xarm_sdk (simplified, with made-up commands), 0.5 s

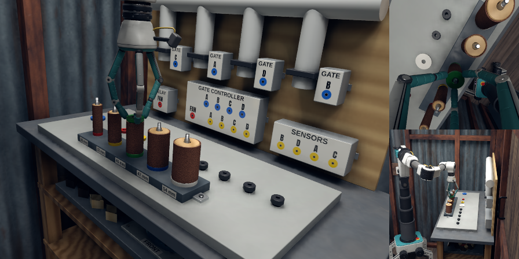R 390 -341 990, 0 0 -100, -89 46 0, 35, tips 0 -22 199, 22 13 199, -22 13 199. Base. Camera -221 -640 1196, 91 24 -32, 28 -96 7
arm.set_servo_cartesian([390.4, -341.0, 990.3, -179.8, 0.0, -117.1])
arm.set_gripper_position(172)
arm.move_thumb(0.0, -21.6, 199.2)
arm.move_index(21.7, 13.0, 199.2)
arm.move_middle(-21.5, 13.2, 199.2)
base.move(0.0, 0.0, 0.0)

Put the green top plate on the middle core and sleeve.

arm.set_servo_cartesian([390.6, -340.4, 998.8, -179.8, 0.0, -117.1])
arm.set_gripper_position(184)
arm.move_thumb(0.0, -23.3, 199.2)
arm.move_index(22.3, 13.5, 199.7)
arm.move_middle(-22.0, 13.7, 199.6)
base.move(-0.1, 0.1, 0.0)
